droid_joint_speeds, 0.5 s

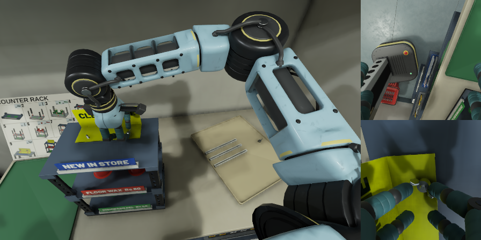R joints 113 23 -106 97 -84 83 103, 499 -68 1209, 23 -11 -97, -82 51 -25, 16, tips 19 -16 131, 19 17 131, -19 16 131, -19 -16 131. L joints 117 103 -117 124 -91 91 13, 332 402 1121, -1 -9 -100, 99 -17 0, 112, tips 19 66 131, 19 -66 131, -19 -66 131, -19 66 131. Torso joints 872. Base. Head -32 44. Camera 122 -41 1576, 61 -38 -70, -53 -85 0

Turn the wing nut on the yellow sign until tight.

[-0.17, 0.08, 0.26, -0.15, 0.25, 0.21, -2.15, 0.88, 0.000, 0.000, 0.000, 0.000, 0.000, 0.000, 0.000, 0.000, 0.000, 0.000, 0.000, 0.000, 0.00, 0.01, 0.00, 0.01, 0.00, 0.00, 0.00, 0.00, 0.000, 0.000, 0.000, 0.000, 0.000, 0.000, 0.000, 0.000, 0.000, 0.000, 0.000, 0.000, 0.000, 0.000, 0.000, 0.000, 0.00, 0.00]
